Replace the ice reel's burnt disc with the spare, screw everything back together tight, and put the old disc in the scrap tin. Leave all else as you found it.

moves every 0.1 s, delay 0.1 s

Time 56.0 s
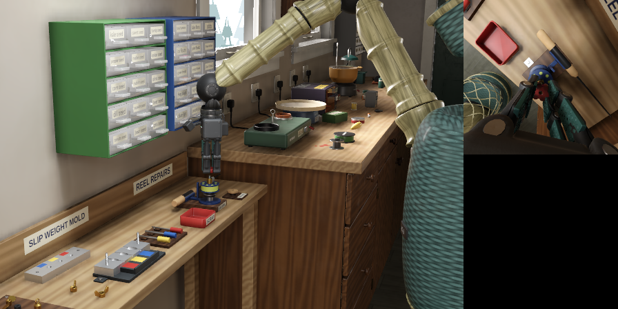C513 R487620709500600500488500599021e588494711

R540514511500513500500
R534521510500513500500
R522526506500511499500
R510533503500506499500e486507502
R503537500e478512506
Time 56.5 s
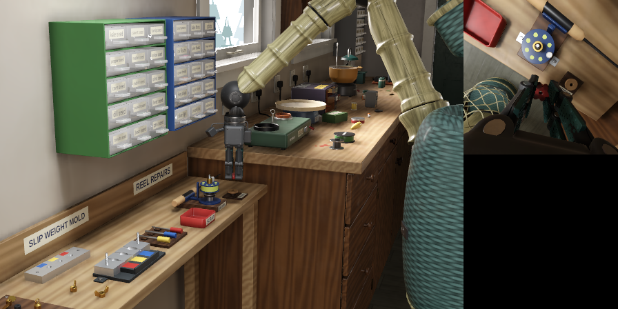C513 R503630714500600500509500600021e591492711

R500538500
R500536499
R500525499
R500513500
R500504500
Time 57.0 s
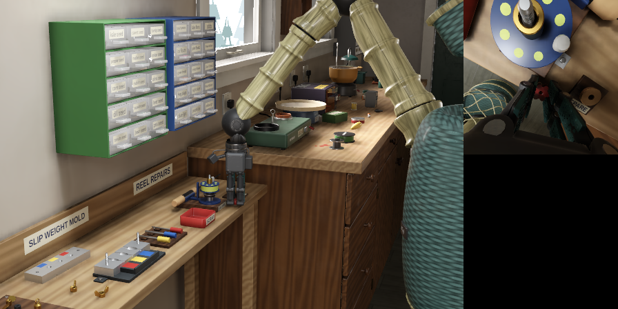C513 R503648714500600500510500600021e580498712

hold
hold
R500502500500500500540
R500502500500500500540
R500502500500500500540
